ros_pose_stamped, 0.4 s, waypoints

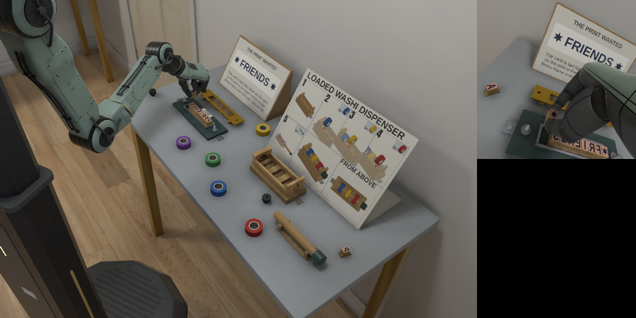R 646 -25 74, 13 15 -98, 81 -59 1, 6, tips 19 38 148, 21 72 150, 8 54 76, -14 51 68. Base. Camera -468 -766 996, 65 32 -69, 45 -89 1
pose: {position: {x: 0.6464, y: -0.0247, z: 0.0740}, orientation: {x: -0.888, y: -0.450, z: -0.090, w: 0.037}}
gripper: {position: 0.0056}
thumb: {thumb_x: 0.0195, thumb_y: 0.0382, thumb_z: 0.1483}
index: {index_x: 0.0211, index_y: 0.0722, index_z: 0.1501}
middle: {middle_x: 0.0081, middle_y: 0.0535, middle_z: 0.0760}
ring: {ring_x: -0.0136, ring_y: 0.0509, ring_z: 0.0677}
base: {forward: 0.0000, left: 0.0000, turn_left: 0.000}

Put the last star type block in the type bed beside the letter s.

pose: {position: {x: 0.6276, y: -0.0185, z: 0.0460}, orientation: {x: -0.874, y: -0.476, z: -0.086, w: 0.042}}
gripper: {position: 0.0000}
thumb: {thumb_x: 0.0205, thumb_y: 0.0488, thumb_z: 0.1455}
index: {index_x: 0.0222, index_y: 0.0623, index_z: 0.1472}
middle: {middle_x: 0.0081, middle_y: 0.0535, middle_z: 0.0758}
ring: {ring_x: -0.0136, ring_y: 0.0509, ring_z: 0.0676}
base: {forward: 0.0008, left: 0.0000, turn_left: 0.000}
